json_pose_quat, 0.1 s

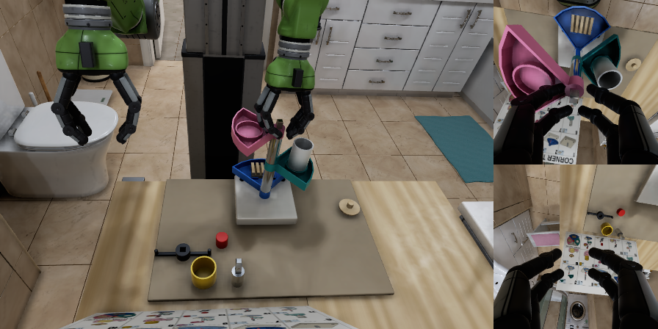R 561 -197 1164, 35 0 -94, -16 99 -6, 40, tips 18 -28 146, 18 28 147, -18 28 146, -18 -28 146. L 441 114 1078, 29 -4 -96, -11 99 -8, 31, tips 18 23 146, 18 -23 146, -18 -12 142, -18 12 142. Base. Camera 985 -21 1497, -72 9 -68, 6 100 7
{"right": {"position": [0.561, -0.197, 1.164], "rotation": [0.175, -0.084, 0.981, -0.015], "gripper": 0.040, "thumb": [0.018, -0.028, 0.146], "index": [0.018, 0.028, 0.147], "middle": [-0.018, 0.028, 0.146], "ring": [-0.018, -0.028, 0.146]}, "left": {"position": [0.441, 0.114, 1.078], "rotation": [0.145, -0.059, 0.987, -0.031], "gripper": 0.031, "thumb": [0.018, 0.023, 0.146], "index": [0.018, -0.023, 0.146], "middle": [-0.018, -0.012, 0.142], "ring": [-0.018, 0.012, 0.142]}, "base": [0.000, 0.000, 0.000]}

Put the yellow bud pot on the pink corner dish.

{"right": {"position": [0.563, -0.194, 1.160], "rotation": [0.175, -0.081, 0.981, -0.015], "gripper": 0.041, "thumb": [0.018, -0.031, 0.146], "index": [0.018, 0.031, 0.147], "middle": [-0.018, 0.031, 0.146], "ring": [-0.018, -0.031, 0.146]}, "left": {"position": [0.441, 0.114, 1.083], "middle": [-0.018, -0.012, 0.143]}}
